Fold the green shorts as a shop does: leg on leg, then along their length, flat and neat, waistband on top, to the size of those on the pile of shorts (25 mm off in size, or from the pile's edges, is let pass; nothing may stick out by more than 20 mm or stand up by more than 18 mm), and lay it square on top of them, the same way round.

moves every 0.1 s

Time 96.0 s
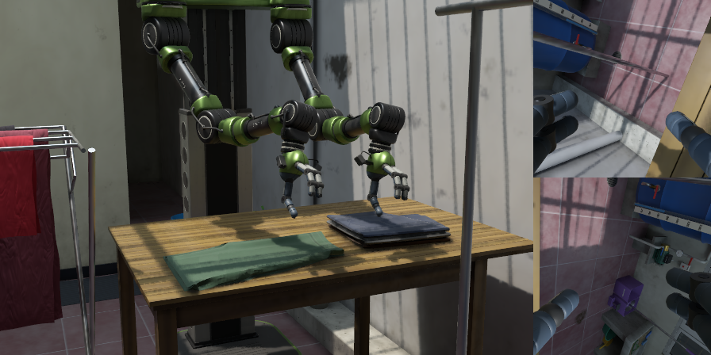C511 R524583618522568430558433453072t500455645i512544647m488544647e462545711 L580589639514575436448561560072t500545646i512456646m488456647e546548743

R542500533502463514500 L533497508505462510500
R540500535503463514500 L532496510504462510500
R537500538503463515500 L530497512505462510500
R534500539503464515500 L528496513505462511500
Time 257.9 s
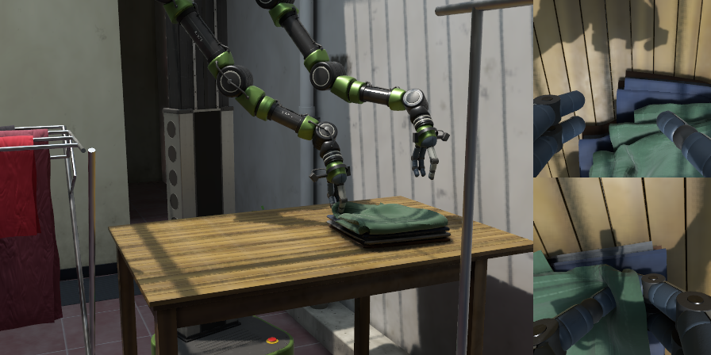C511 R556613724510599504474499596000t500490645i512506647m488505647e474513758 L627589738502600495522495403061t500539645i512461647m488461647e554511807

L494527513497504498500
L494527512497504498500
L494526510497504499500
L493524508498504499500
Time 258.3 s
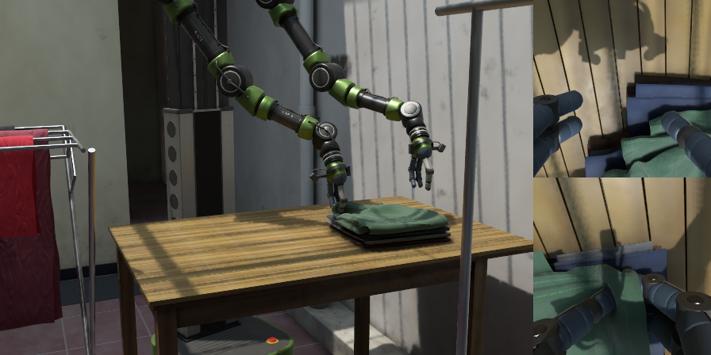C511 R556613724510599504474499596000t500490645i512506647m488505647e474513758 L625599741504600491517491402065t500542646i512460647m488459646e553512809

L493522507498504499500
L493519506498503498500
L493517505498503498500
L493514503498502498500
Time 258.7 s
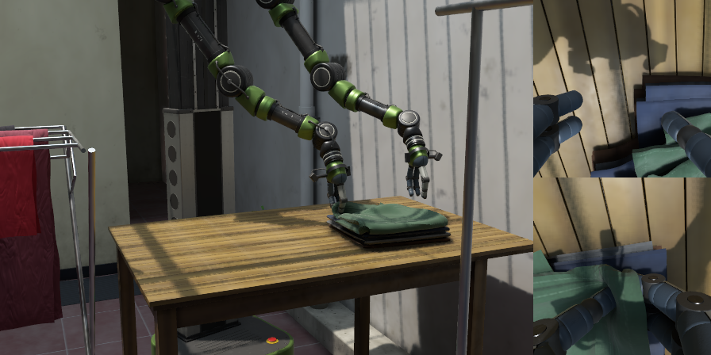C511 R556613724510599504474499596000t500490645i512506647m488505647e474513758 L623606743505599489513489401065t500542646i512460647m488459646e554512809

L494512502498502499500
L496508501
L497504501
L498501501
